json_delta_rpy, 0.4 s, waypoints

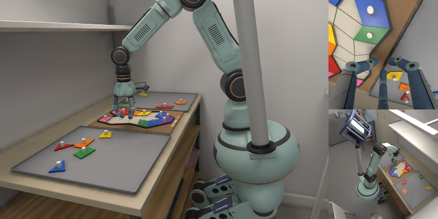R 410 96 75, 0 0 -100, 10 99 0, 26, tips 0 -22 147, 18 10 146, -18 10 146. Base. Camera -13 917 404, 28 -90 -33, -96 -28 -4

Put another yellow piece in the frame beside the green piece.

{"arm": {"position": {"x": 64.8, "y": 77.1, "z": -10.5}, "rotation": {"roll": 0.3, "pitch": -0.1, "yaw": 5.4}, "thumb": {"thumb_x": 0.0, "thumb_y": -0.8, "thumb_z": -0.5}, "index": {"index_x": 0.2, "index_y": 0.0, "index_z": 0.0}, "middle": {"middle_x": -0.1, "middle_y": 0.2, "middle_z": 0.0}}, "base": {"forward": 0.1, "left": -0.1, "turn_left": 0.0}}
